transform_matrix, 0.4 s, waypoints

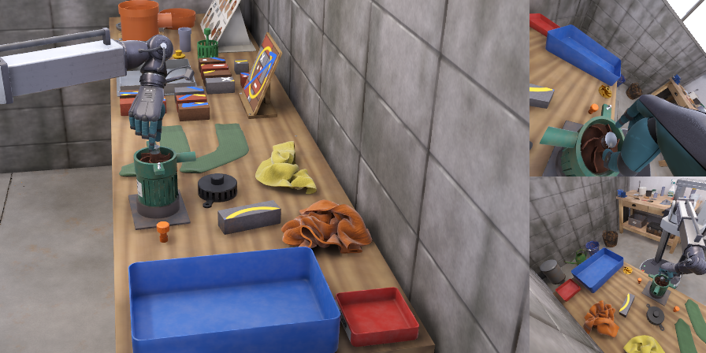R 658 311 200, -1 0 -100, -11 -99 0, 22, tips 15 19 122, 15 76 123, 6 37 87, -9 32 79, -18 32 70. Base. Camera 982 -1387 990, -2 89 -46, 100 3 1
matrix: 0.994 -0.112 -0.009 0.658 -0.112 -0.994 -0.001 0.311 -0.009 0.002 -1.000 0.200; gripper: 0.022; thumb: 0.015 0.019 0.122; index: 0.015 0.076 0.123; middle: 0.006 0.037 0.087; ring: -0.009 0.032 0.079; little: -0.018 0.032 0.070
base: 0.000 0.000 0.000

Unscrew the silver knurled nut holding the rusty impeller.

matrix: 0.988 -0.155 -0.009 0.658 -0.155 -0.988 -0.001 0.311 -0.009 0.003 -1.000 0.184; gripper: 0.023; ring: -0.009 0.032 0.078; little: -0.018 0.032 0.071
